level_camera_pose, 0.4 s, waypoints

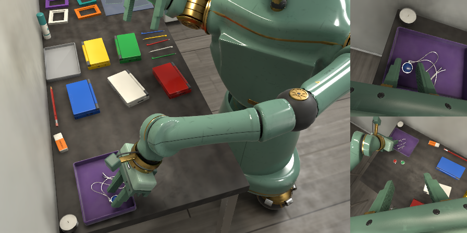R -78 420 663, -25 86 -45, -89 -1 46, 60. L -144 710 390, -55 81 -21, -36 0 93, 30. Camera 1515, -1 75 67, 100 1 0
R480605416475586455411499546060 L464677348445581479464500593030

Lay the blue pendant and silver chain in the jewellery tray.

R481605416 L468667349445581479464500593041
